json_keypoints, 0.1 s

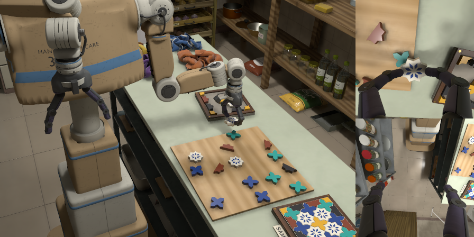R 401 -83 1239, 0 0 -100, 0 100 0, 126, tips 0 -74 146, 0 74 147. L 114 556 864, 1 0 -100, -100 -7 0, 42, tips 0 28 131, 0 -30 131. Base. Camera 1271 -207 1843, -74 34 -58, 41 91 0
{"right": {"points": [401.2, -83.0, 1358.8, 400.9, -156.4, 1239.0, 400.9, -10.3, 1238.6], "thumb": [0.0, -74.4, 146.1], "index": [0.0, 73.6, 146.7]}, "left": {"points": [113.8, 556.6, 984.0, 83.7, 553.8, 863.9, 145.2, 558.2, 864.2], "thumb": [0.0, 28.1, 130.6], "index": [0.0, -30.2, 131.0]}, "base": [0.0, 0.0, 0.000]}

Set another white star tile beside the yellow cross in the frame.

{"right": {"points": [401.0, -82.8, 1358.9, 400.8, -156.2, 1239.1, 400.8, -10.1, 1238.8]}, "left": {"points": [67.3, 572.5, 983.4, 43.7, 569.7, 863.5, 90.3, 575.2, 863.4], "thumb": [0.0, 19.9, 127.2], "index": [0.0, -18.7, 126.7]}, "base": [0.0, 0.1, 0.000]}
